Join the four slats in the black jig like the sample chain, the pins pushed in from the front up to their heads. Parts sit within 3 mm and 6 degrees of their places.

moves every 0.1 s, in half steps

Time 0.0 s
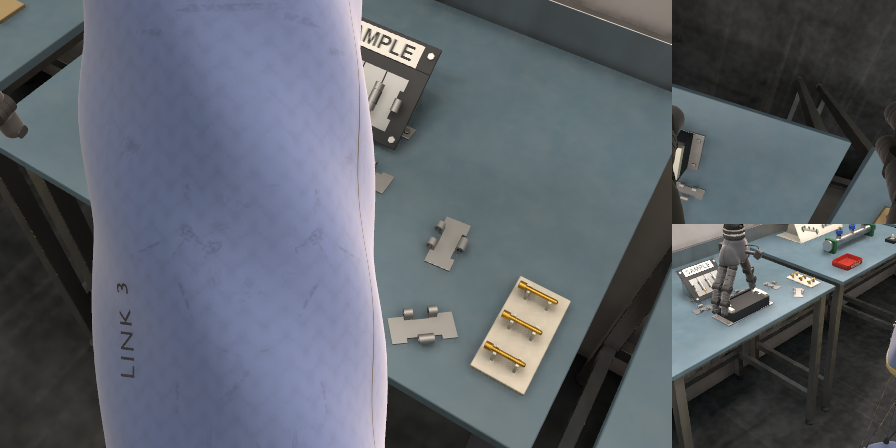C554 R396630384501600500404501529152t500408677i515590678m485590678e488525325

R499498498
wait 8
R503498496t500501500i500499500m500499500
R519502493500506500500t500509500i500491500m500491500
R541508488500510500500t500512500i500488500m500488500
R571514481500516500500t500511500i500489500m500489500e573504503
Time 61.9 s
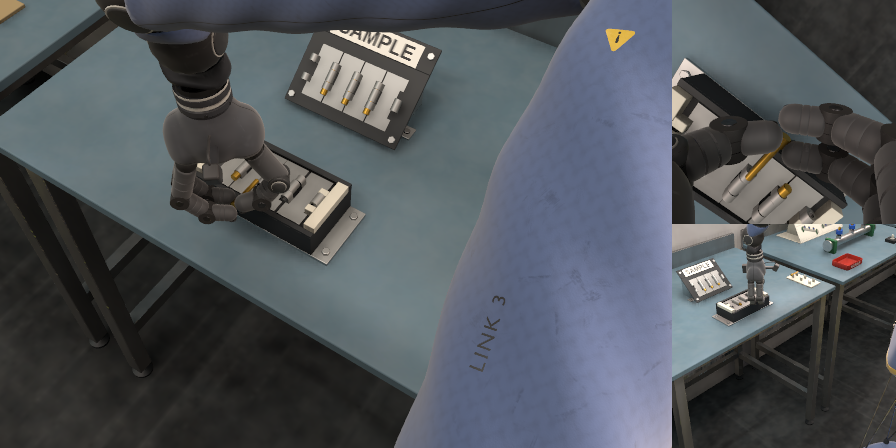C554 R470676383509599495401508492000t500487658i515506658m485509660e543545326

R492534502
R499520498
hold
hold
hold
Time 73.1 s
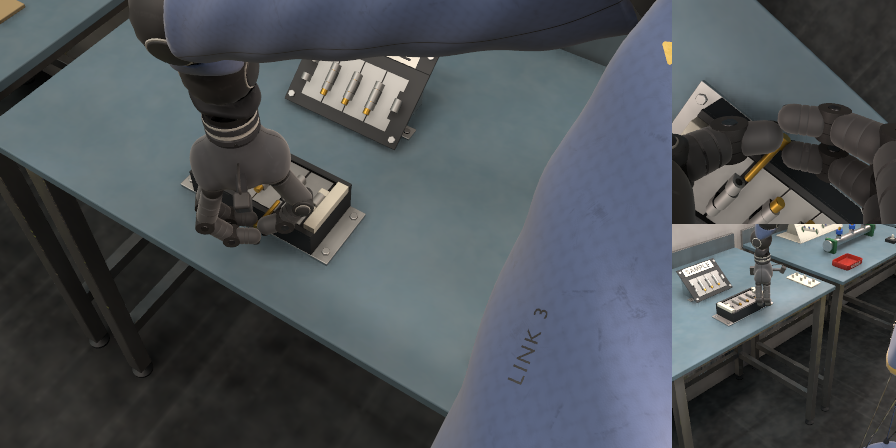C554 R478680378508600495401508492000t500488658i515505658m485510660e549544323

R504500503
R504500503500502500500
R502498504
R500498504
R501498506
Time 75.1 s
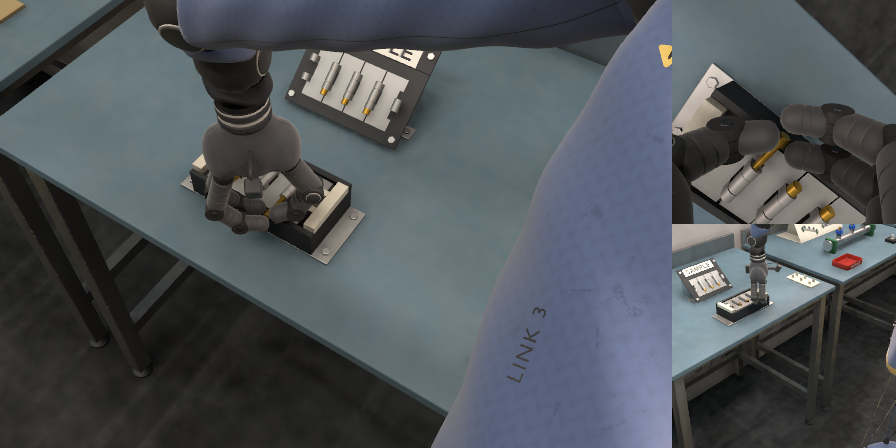C554 R481680383508600495401508493002t500485659i515508658m485512660e550545324

Rt500495500i500510502
hold
Ri500504501m500502500
hold
R497498495502508499500
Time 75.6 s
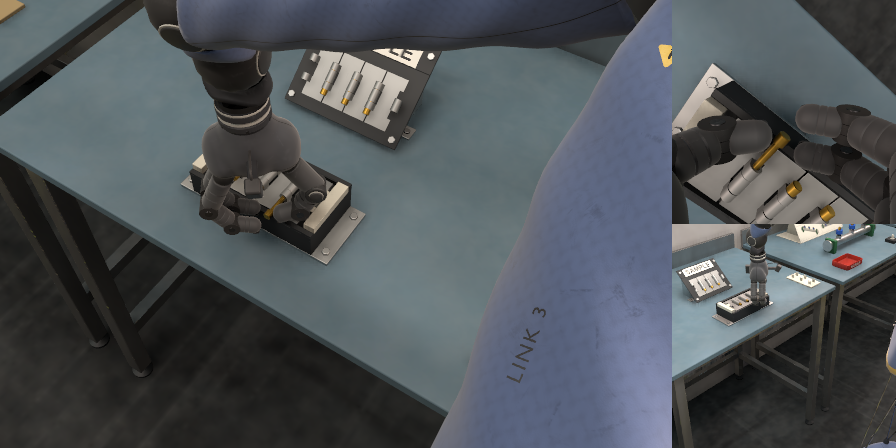C554 R481680383508600495401508493016t500480659i515518660m485519660e550545324

R494498488504522500500
R494502480505532502500e519512497
R496504475504536503500
R498504474504538503500
R500506478505538504500
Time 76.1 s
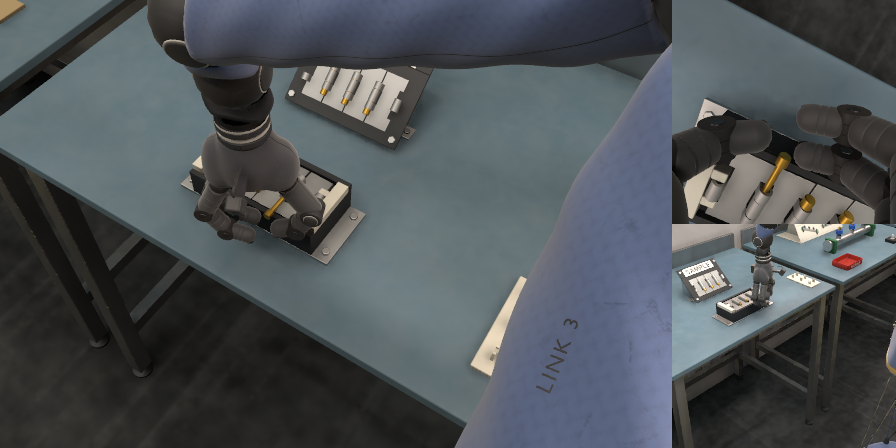C554 R480681378506600497402506521016t500480659i515518660m485519660e555548322

R502504483505538504500
R503500489504538503500e528516493
R503494501504534503500e519508493
R503484510502526504500
R505484513501516502500
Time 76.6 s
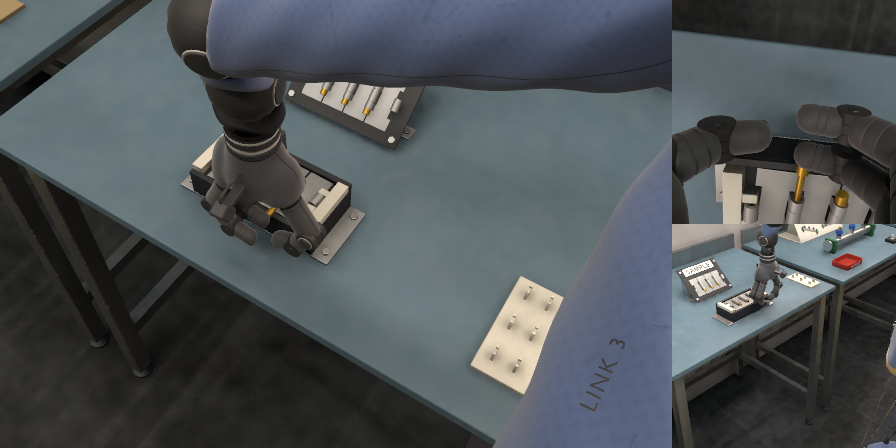C554 R481681377502600500414502551016t500480659i515518660m485519660e562551320

R507490514
R508498516500502500500
R508500516
R506500515
R505498513i500501500
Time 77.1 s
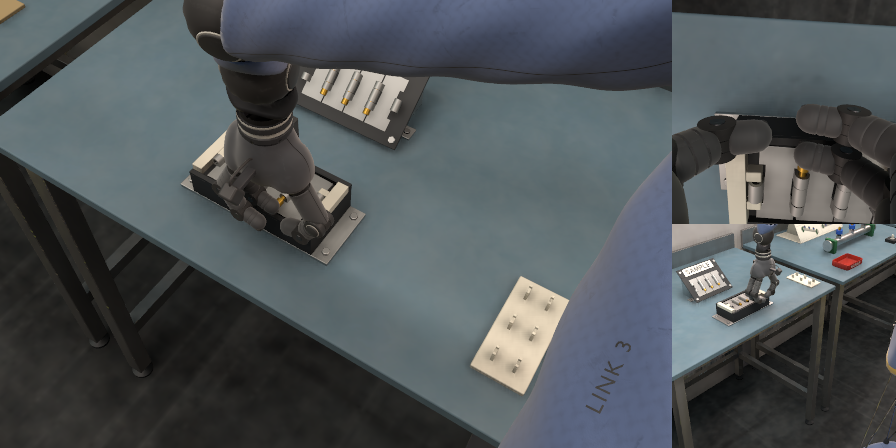C554 R484680381502600500416501554016t500480659i515518660m485519660e562552320

R505498509
hold
hold
R496494497t500496500i500504500m500504500
R495486494t500488500i500513500m500513499
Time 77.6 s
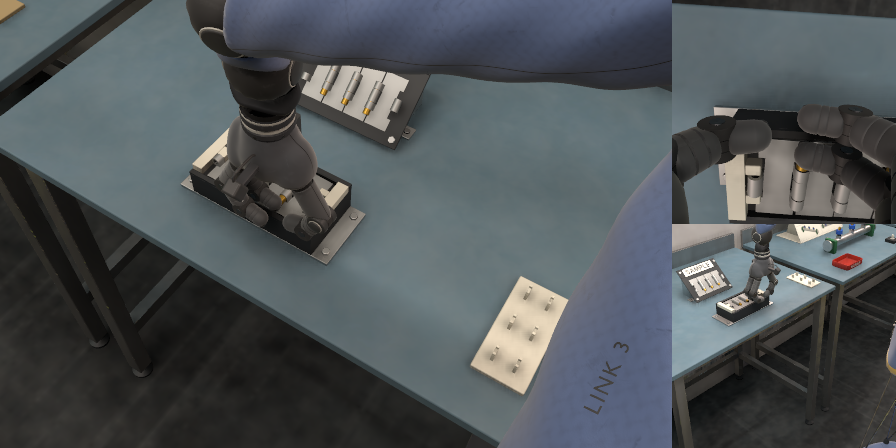C554 R484680382502600500416502554017t500479659i515519660m485519660e562552320

R495468494t500483504i500520508m500525507
R493446499t500482509i500516508m500517508e495472487
R488418515i500510507e484456486
R479400533500500500500i500505503m500502503e471450488
R472398550t500497502e456456498
